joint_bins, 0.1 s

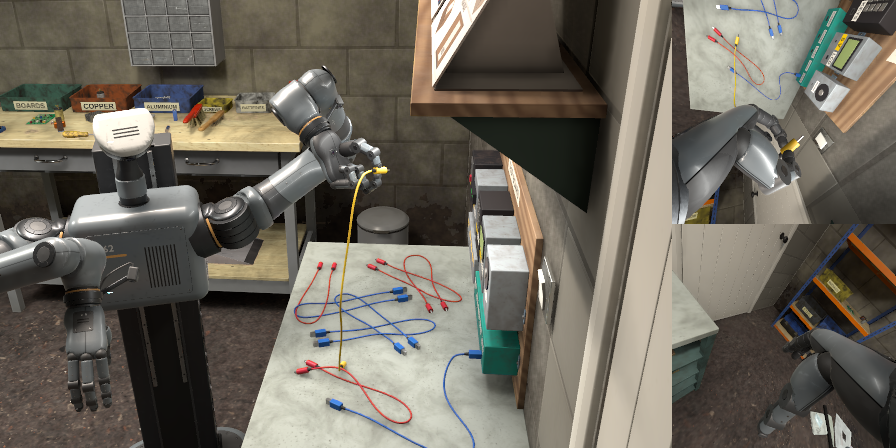R joints 79 58 -48 112 -113 95 -115, 503 -50 201, 0 0 -100, 100 0 0, 96, tips 17 -13 122, 29 106 123, 6 107 125, -18 107 121. L joints 82 128 -35 107 -91 93 44, 397 485 501, 77 64 3, -5 1 100, 0, tips 27 -34 107, 25 -57 109, 6 -44 64, -13 -42 57. Torso joints 564. Base. Camera 1569 189 1002, -88 16 -45, 19 98 -3

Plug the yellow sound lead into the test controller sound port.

128 128 128 128 128 128 128 255 128 128 128 128 128 128 128 128 128 128 128 128 128 126 132 125 123 123 123 1 128 128 128 128 128 128 128 128 128 128 128 128 128 128 128 128
